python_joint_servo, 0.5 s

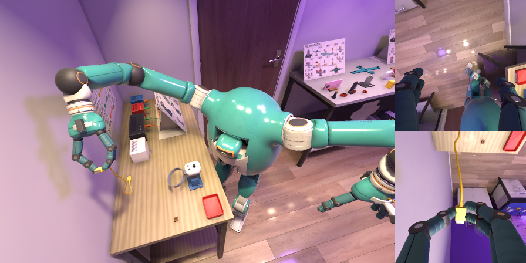R joints 131 67 -90 68 131 -75 -114, 582 -171 448, 35 50 -79, -82 57 -1, 14, tips 0 -16 145, 12 16 146, -12 16 146. L joints 106 130 -68 126 -58 106 -33, 224 439 295, 0 0 -100, 53 -85 0, 126, tips 0 75 145, 12 -74 147, -12 -74 147. Torso joints 471. Base. Camera 635 239 837, -55 -47 -69, -59 80 -7
right.servo_j([2.280, 1.173, -1.570, 1.193, 2.292, -1.315, -1.981])
right.gripper.move(0.014)
right.move_thumb(0.000, -0.016, 0.145)
right.move_index(0.012, 0.016, 0.146)
right.move_middle(-0.012, 0.016, 0.146)
left.servo_j([1.855, 2.267, -1.189, 2.194, -1.020, 1.858, -0.582])
left.gripper.move(0.126)
left.move_thumb(0.000, 0.075, 0.145)
left.move_index(0.012, -0.074, 0.147)
left.move_middle(-0.012, -0.074, 0.147)
torso.move(0.471)
base.move(0.000, 0.000, 0.000)

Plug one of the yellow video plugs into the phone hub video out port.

right.servo_j([2.441, 1.459, -1.643, 1.747, 2.202, -1.254, -1.571])
right.gripper.move(0.000)
right.move_thumb(0.000, -0.002, 0.139)
right.move_index(0.012, 0.004, 0.142)
right.move_middle(-0.012, 0.003, 0.142)
left.servo_j([1.833, 2.268, -1.176, 2.194, -1.018, 1.849, -0.587])
